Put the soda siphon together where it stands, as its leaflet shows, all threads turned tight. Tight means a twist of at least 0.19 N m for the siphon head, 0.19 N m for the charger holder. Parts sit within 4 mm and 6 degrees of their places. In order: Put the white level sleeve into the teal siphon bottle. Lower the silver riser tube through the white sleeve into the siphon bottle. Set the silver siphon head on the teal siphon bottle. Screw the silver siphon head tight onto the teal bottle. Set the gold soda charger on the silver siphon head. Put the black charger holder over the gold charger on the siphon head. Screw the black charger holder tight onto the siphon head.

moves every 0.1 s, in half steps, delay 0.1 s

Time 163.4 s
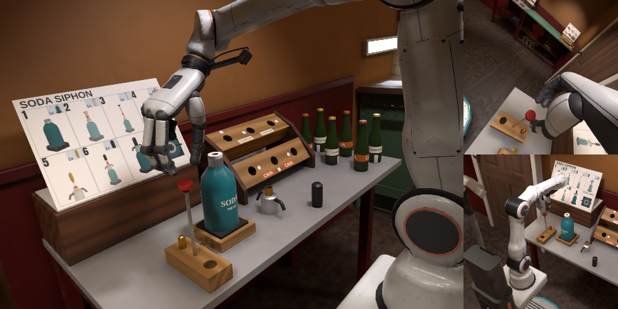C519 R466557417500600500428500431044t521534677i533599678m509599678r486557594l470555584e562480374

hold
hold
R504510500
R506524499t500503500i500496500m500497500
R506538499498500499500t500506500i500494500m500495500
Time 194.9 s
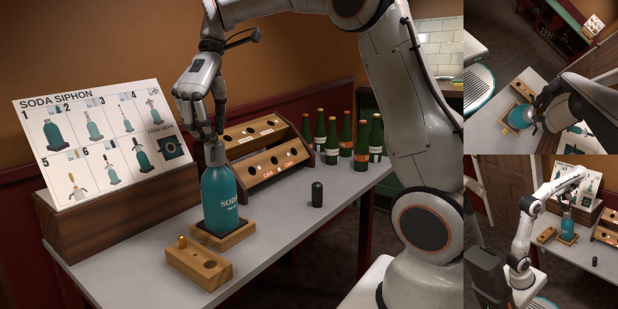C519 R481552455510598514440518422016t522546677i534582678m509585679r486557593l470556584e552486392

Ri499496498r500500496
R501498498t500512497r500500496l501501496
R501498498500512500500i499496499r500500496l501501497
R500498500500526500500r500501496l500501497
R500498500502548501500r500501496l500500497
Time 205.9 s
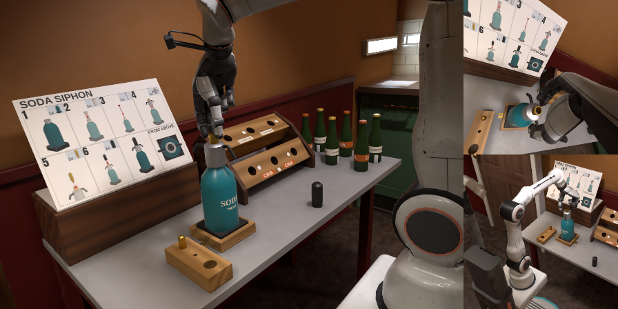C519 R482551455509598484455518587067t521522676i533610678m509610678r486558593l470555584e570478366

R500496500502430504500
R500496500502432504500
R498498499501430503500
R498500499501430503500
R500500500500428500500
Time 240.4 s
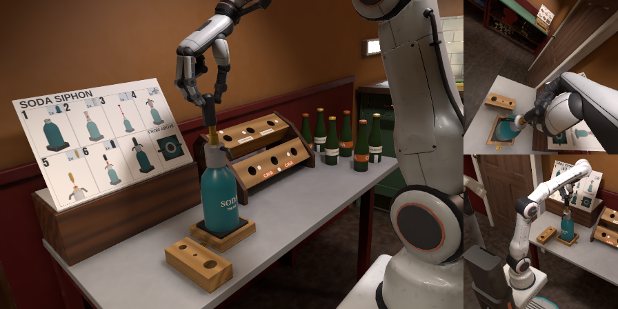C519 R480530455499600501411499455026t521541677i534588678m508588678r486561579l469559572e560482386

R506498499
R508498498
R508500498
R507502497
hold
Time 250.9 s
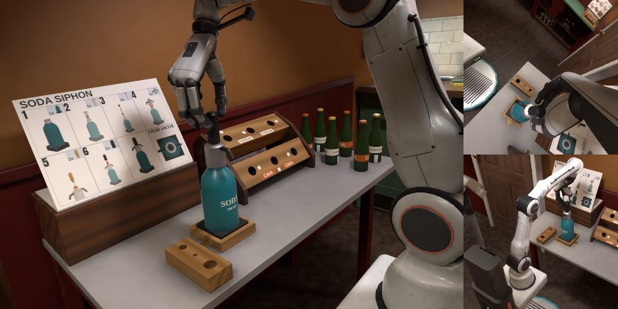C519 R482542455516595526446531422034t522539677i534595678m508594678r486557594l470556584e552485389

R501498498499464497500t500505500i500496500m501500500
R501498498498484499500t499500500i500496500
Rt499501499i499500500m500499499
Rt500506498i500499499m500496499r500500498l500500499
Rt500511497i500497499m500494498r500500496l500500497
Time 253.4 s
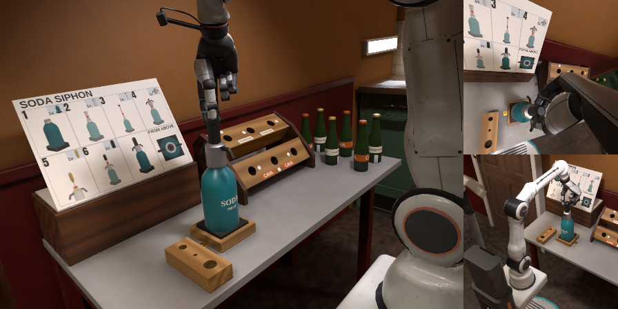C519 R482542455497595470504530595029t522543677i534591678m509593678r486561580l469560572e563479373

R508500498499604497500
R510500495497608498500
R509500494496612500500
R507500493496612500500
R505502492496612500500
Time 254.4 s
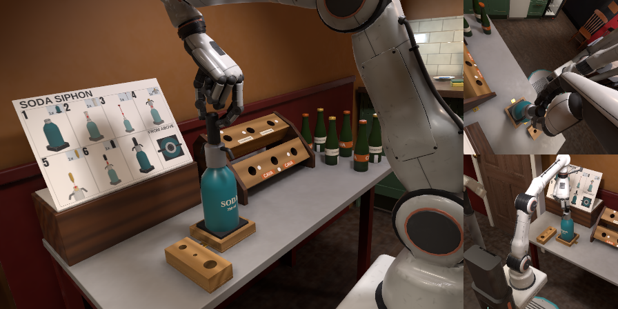C519 R482542455474595518581531451029t521542677i534590677m508593678r486561580l469560572e546486388

R497500493498596503500
R496500495498588503500t502512497
R498500496498572503500t501506499i500499500m500497499
R498500499500552504500t500501500i500501500m500501500
R501498498500520504500t500499500
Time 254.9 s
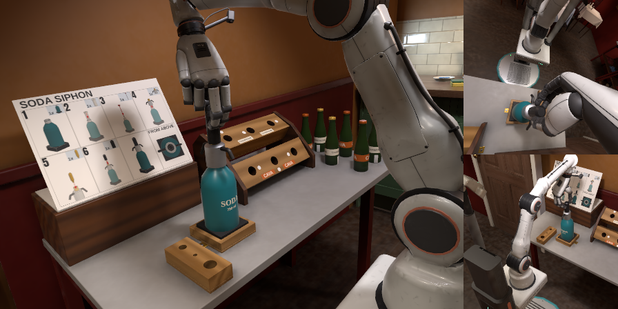C519 R482542455493595530527531409030t521540677i534590677m508592678r486561580l469560572e545488392

R503498499500486504500t501499500i500502500m500503500
R504498500501454503500t501499499i500503500m500503500
R506498502499430502500t500498499i500504500m500504500
R506498502500414500500t500493499i500506500m500505500r500500504l500500503
R505498503500404500500m500503500r500499506l501497507
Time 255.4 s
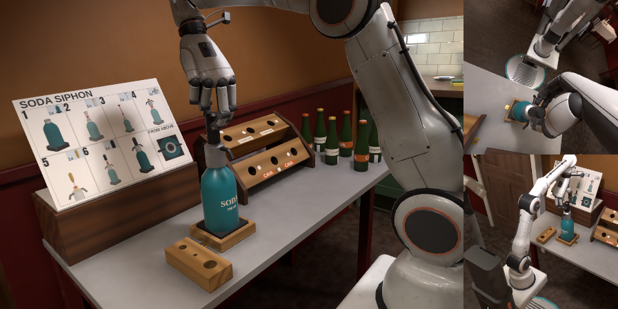C519 R482542455479595524563532429040t521536676i534595677m508598678r486561581l469560573e545487390

R504498505501398498500t500497500r500497510l502495506
R505498508501392498500i500502501l501498506
R503498507501388498500t500501501r500500503l500501504
R501498506501388498500t500501500r500500503l500500504
R498498506501386498500l500500502
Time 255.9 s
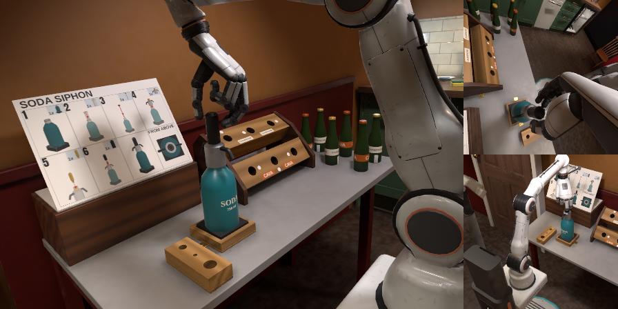C519 R482542455469595495594531516045t521533677i534599678m508599678r486558591l469557583e551483382

R498498506501388498500
R497496505502386501500r500499502l501499501
R495496504502386501500l501499501
R493496503503388502500
R492498502503394502500
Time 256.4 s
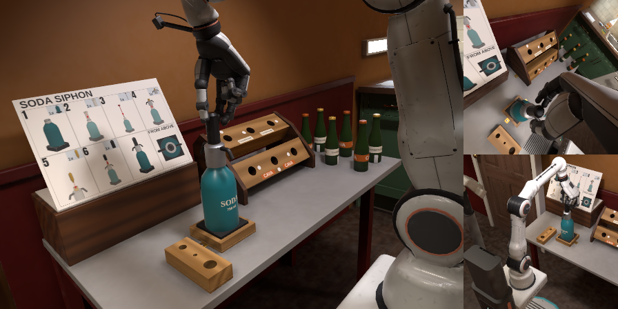C519 R482542455491595470532531589045t522533676i534599678m508599678r486557594l470555585e560480375

R493496500502400504500
R494496498502404504500
R496496500502406504500
R495498497501410503500
R495498497501414503500
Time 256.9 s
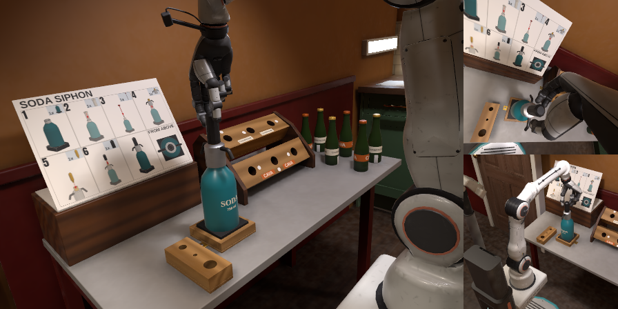C519 R482542455518595474450532580045t522533676i534599678m508599678r486557594l470555585e563479374

R496498495501416503500
R498498496501416503500
R497498493501414503500
R499498494499414502500
R500498493497414501500
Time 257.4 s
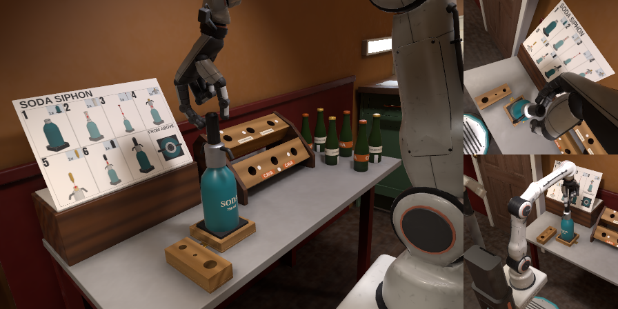C519 R482542455531595495407531519045t522533676i534599678m508599678r486557594l470555585e560481378

R500498493497416501500
R502498494497416501500
R503498495497412501500
R503498495497412501500t500503500i500495500m501496500
R503498495498414499500t500504500i500494500m501495500
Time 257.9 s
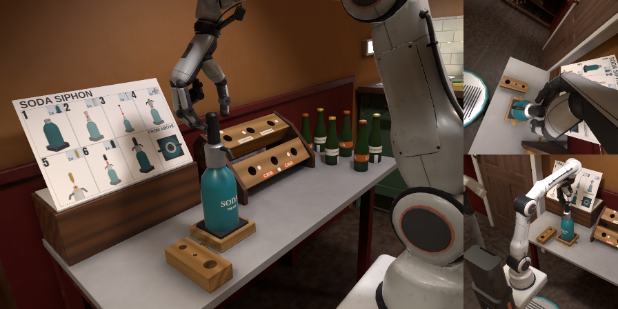C519 R482542455525595519422531446043t522534676i534598678m509598678r486557594l470555585e554483386

R505498496498418499500t500504500i500493500m500495500
R505500496497436498500t500504501i500494500m500495500
R504500498497456498500i500494500m500499500
R501500498498478499500t500504500i500498500m500501500
Rt499507499i500500499
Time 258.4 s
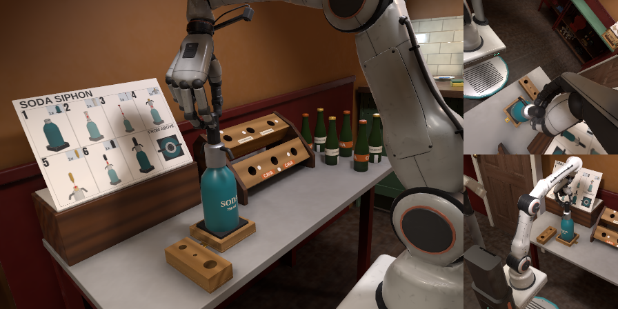C519 R481542454512595529459531414031t522539677i534590679m509594678r486557594l470555585e550486390

Rt500504499i500496499m500498499
Rt500507498i499493498m500495498r500500498l501501498
R501498498500504500500t500511497i499491498m500493498r500500496l501501496
R500498500500516500500t500509497i499494498m500496499r500500496
R500498500500532500500t500509498i499494499r500500496l501501496
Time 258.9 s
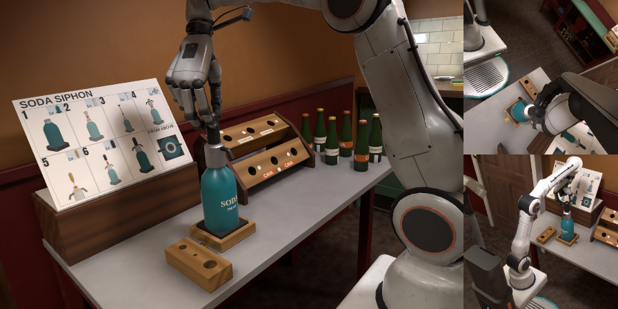C519 R481542454514595527455531416028t521541677i534588678m509592677r486557590l470556581e550486390

R499498502500554500500t501509498r500500496l501501496
R498498503502574501500t501511498r500501496
R498498506502584501500t502512497i498494498m499495498r500501496l500501497
R500498507502588501500t502513497i498493498r500501496l500501497
R500498507503586502500r500501496l500501497
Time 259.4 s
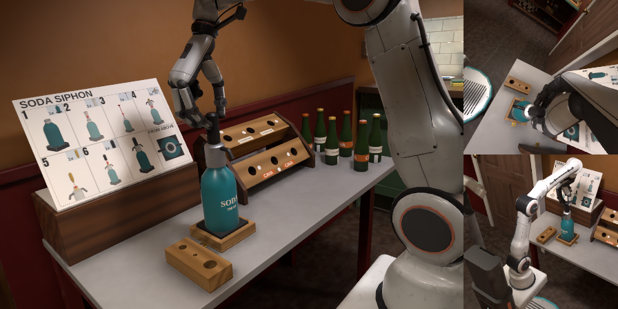C519 R481542455529595511413531462028t521541677i534589678m509592677r486558584l470558576e555483386

R503498507503586502500r499501497l500501497
R505498508503584502500r499501497
R505498508503584502500
R506498506504584500500r500502499
R506498506503584499500
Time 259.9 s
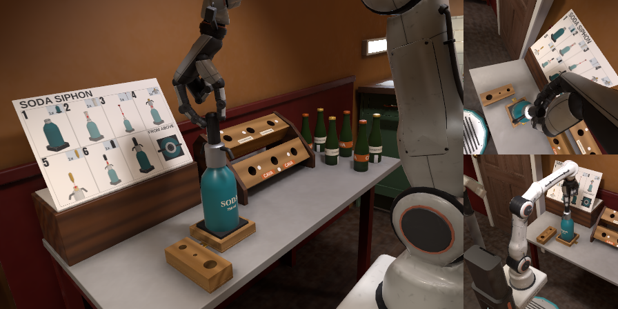C519 R481542455528595487412531536028t521541677i534589678m508592677r486559580l469559573e561480378

R508498505503584499500
R509498504503584499500
R509498504503586499500
R509498504501588498500
R511498502501590498500
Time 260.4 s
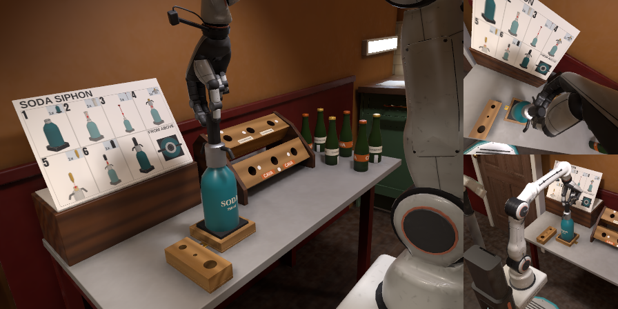C519 R481542455510595471466530589028t521541677i534589679m508592677r486560580l469559573e564479373

R510500499499594497500
R511500498499598497500
R511500498499604497500
R511500498498608499500
R508500495497610498500
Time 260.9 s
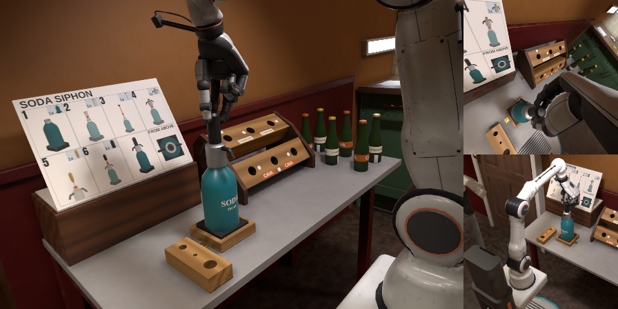C519 R482542455481595476553530579028t522541677i534589679m508592677r486560580l469559573e560480375

R507500493497612498500
R505500492496612500500
R505500492496612500500
R503500492496610500500
R501500491497612501500
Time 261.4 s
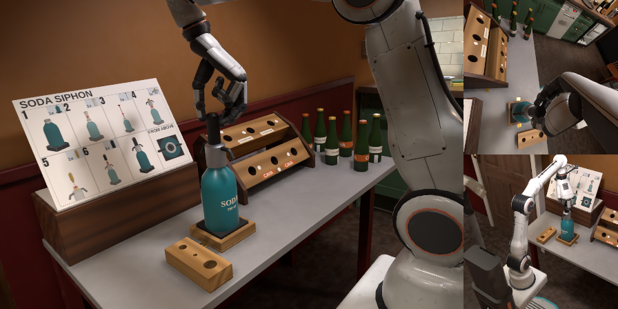C519 R482542455469595504595531494028t522541677i534588678m508592677r486560580l469559573e549484384

R499498490496608502500
R498498492496602502500
R497498493498598503500
R497498493498590503500
R499498494498578503500t501508498i499495498m500497499
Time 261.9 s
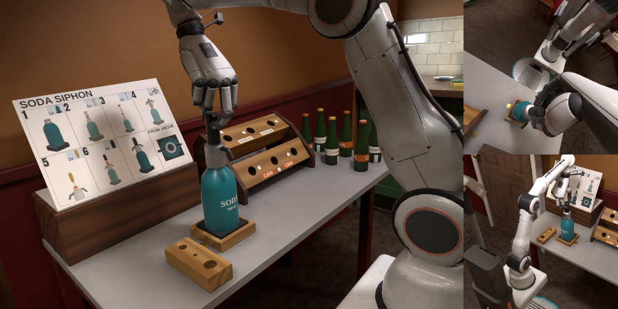C519 R482542455486595528549531419028t521541677i534588678m508592677r486560580l469559573e544488391

R498498496500558504500t500501500i500499500m500499500
R498498499500530504500t500499500i500501500m500501500
R503496499500496504500i500502500m500502500
R504498500501464503500t501499500i500503500m500503500
R504498500501436503500t501498500i500503500m500503500
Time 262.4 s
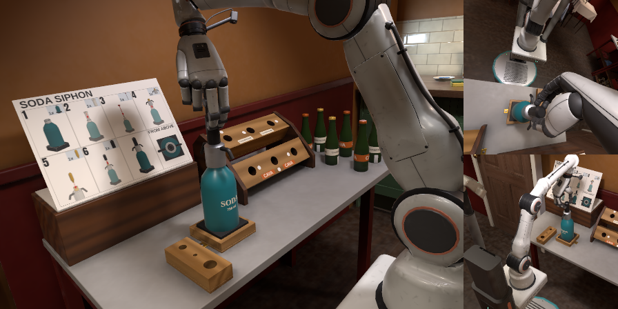C519 R482542455489595529535531412032t521538677i534590678m508593677r486560580l469559573e545488391

R506500502500418500500t500494500i500510500m500507501r500499502l500499502
R507500504501406498500t500494500i500508500m500505501r500496505l501496504
R506498506501398498500t500497500r500498508l501497507
R506498506499394497500r500499506l501499504
R503498507499390497500t500501500m501500500r500500504l501500503
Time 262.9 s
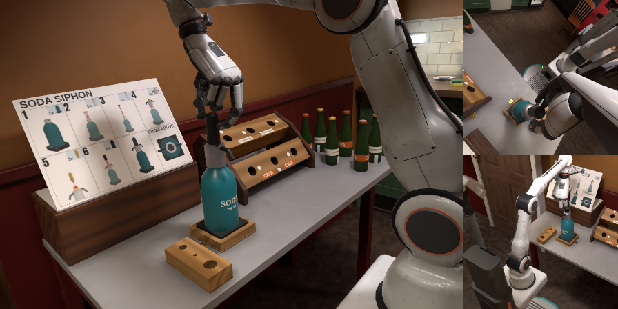C519 R482542455470595510590532470046t522533677i534599678m508599678r486557588l469556579e547486386

R502498508501388498500r500500503l500500502
R500498507503386499500r500500503l500500502
R498498506503386499500r500500503l500500502
R497498505502388501500r500500503l501500503
R497498505502386501500
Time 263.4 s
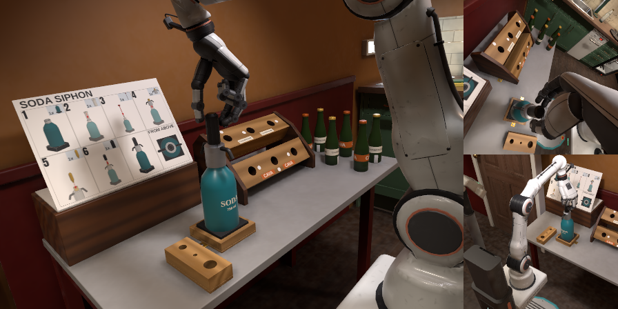C519 R482542455477595478570532564045t522533677i534599678m509599678r486557592l469555583e556481378

R495496504502388501500r500500502l501500502
R494496501503392502500l500500501
R493498500503396502500
R494498498503400502500
R494498498502404504500
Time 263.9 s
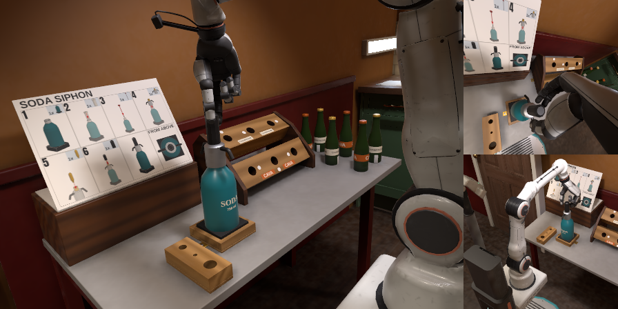C519 R482542455507595469485532594045t522533677i534599678m509599678r486557594l470555584e562480374

R497498498502410504500
R497498498502414504500
R496496495501416503500
R498498496501416503500
R499498494501414503500
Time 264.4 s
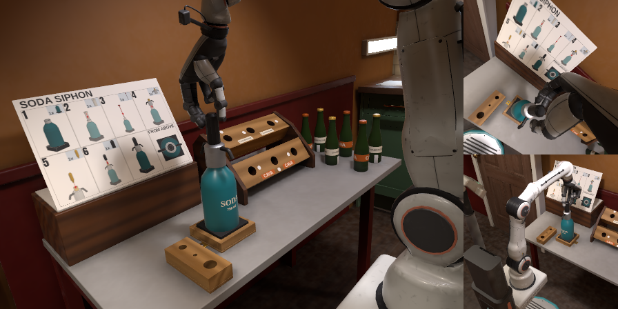C519 R481542455527595484421531552045t522533677i534599678m509599678r486557594l470555585e562480376

R499498494499414502500
R499498494499412502500
R500500493499414502500
R502500494497414501500
R503500495498414499500
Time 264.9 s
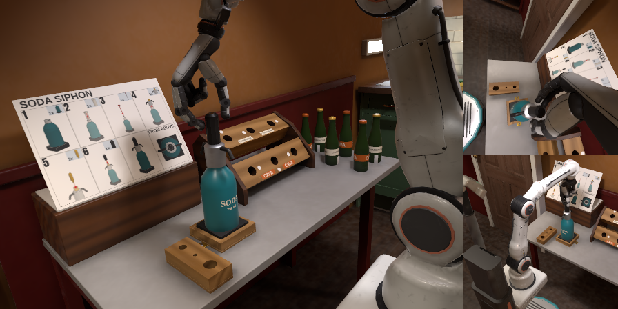C519 R481542455530595508407531478045t522533677i534599678m509599678r486557594l470555585e557482383

R505500496498414499500t500503500i500497500m500498500
R506498494498414499500t500506500i500493500m500495500
R506498494498414499500t500506500m500495500
R505500496498428499500t500505500i500493500m500495500
R504500498498450496500t500505500i500493500m500495500
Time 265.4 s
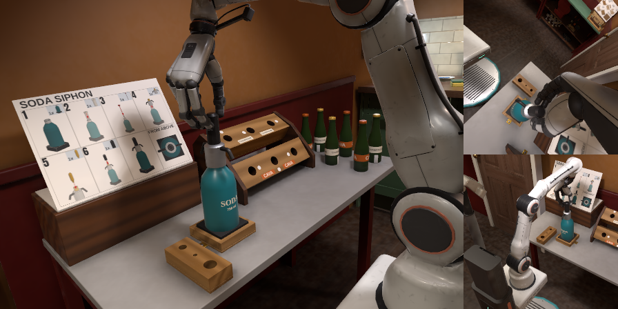C519 R482542455515595527449531420032t522540677i534592679m509594678r486557594l470555585e551485389

R501500498498472496500t499501500i500493500m500499500
Rt500503499i499497499m500498499r500500499
Rt500509497i499497498m500497498r500500497l501500498
Rt500513497i499496498m499496499r500500496l501501496
Rt500510498r500500496
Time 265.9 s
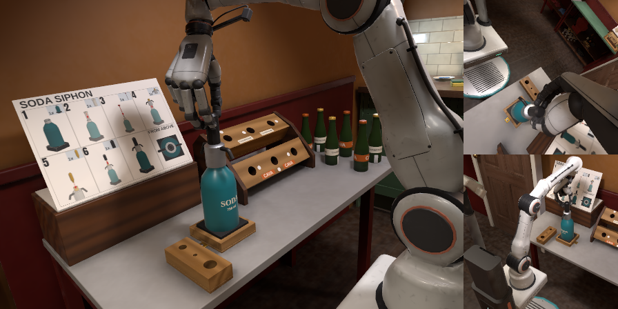C519 R481542454513595528460531414029t522541677i534589678m509592678r486557591l470556582e549486391

R503498499500510500500t500515496i499493498m500494498r500500496l501501496
R500498500502524501500t501522494i498490497m500490496r500500496l501501497
R499498502502548501500t502523493i498489497m500489496r500500496l500501497
R498498503502572501500t503524493i498488497m499488496r499501496l500501497
R497498505502584501500t503525492i498488496m499487495r499501496l500501497
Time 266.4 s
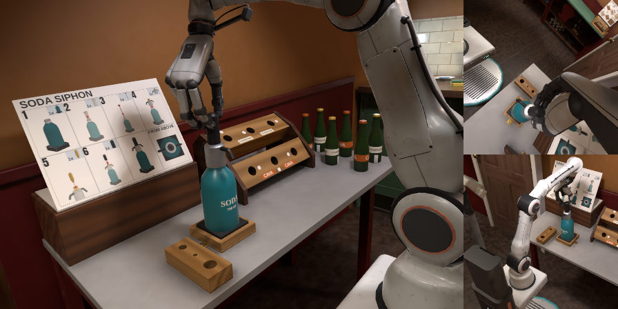C519 R481542455522595521433531433028t521542676i534588678m509593678r486557585l470558577e552485389

R498498506502586501500r500501496l500501497
R500498504502588501500r500501497l500501497
R501498506503588502500r500502497
R503498507504586500500
R503498507504586500500
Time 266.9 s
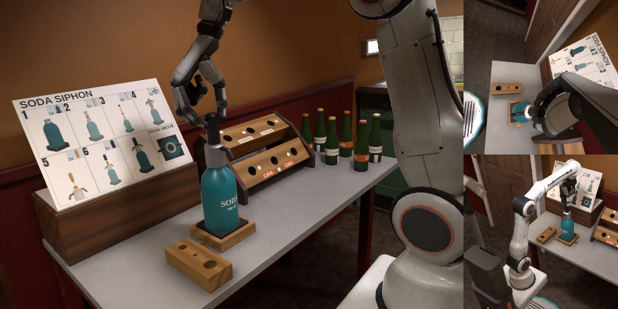C519 R481542455531595498405531503027t521542676i534588678m508593678r486559580l469559573e559481381

R505498508503586499500r499502499
R506498506503584499500
R507498504503584499500
R507498504501584498500
R508500505501586498500
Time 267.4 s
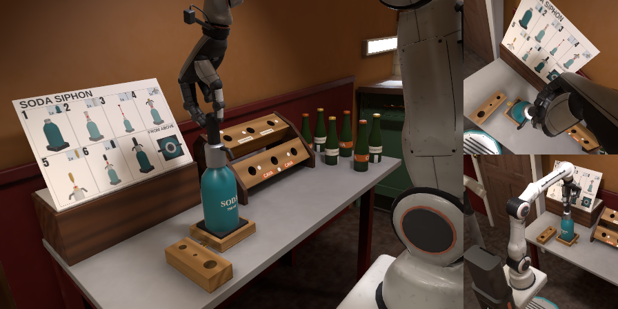C519 R481542455520595477436530570027t521542676i534589678m508593678r486561580l469559573e563479374

R509500504499586497500
R509500501499588497500
R509500501499592497500
R509500497498596499500
R509500497498602499500
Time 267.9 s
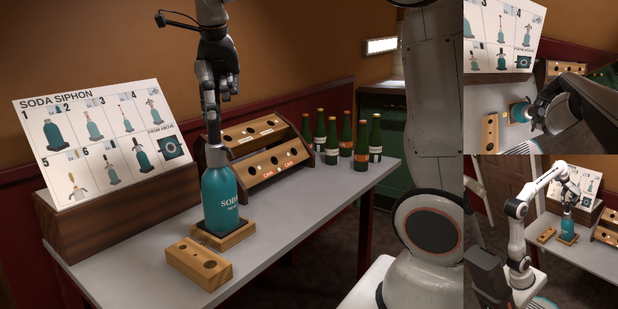C519 R482542455495595470511530595027t522542676i534589678m508592678r486561580l469559573e563479373

R509500497497606498500
R508500495497608498500
R509500494496610500500
R507500493496604500500
R504500493496598500500
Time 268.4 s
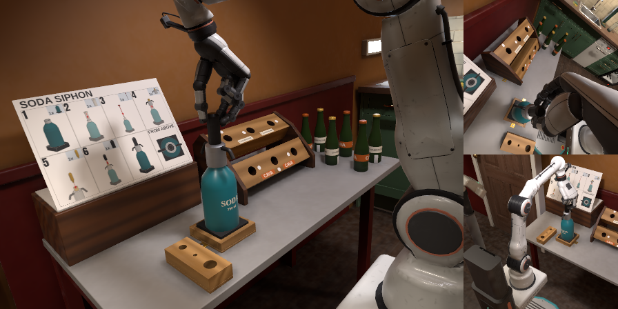C519 R482542455472595489586530541027t522542676i534589678m508592678r486561580l469559573e554482379

R502500494496576500500
R503500495496550502500
R504500498496524502500
R503498499496508502500
hold
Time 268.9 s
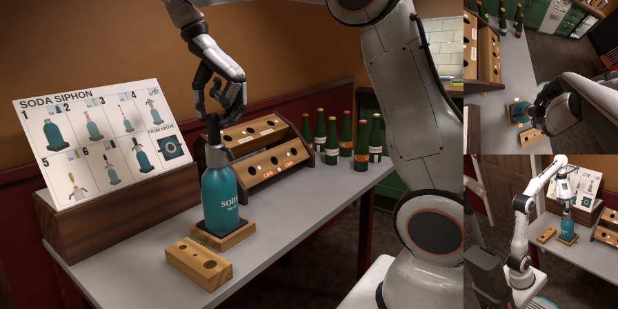C519 R482542455470595501595530502027t521542676i534588678m508592678r485561580l469559573e549484383

hold
R504498498499508502500
R504498498499518502500
R502498497501524503500
R502498497501528503500
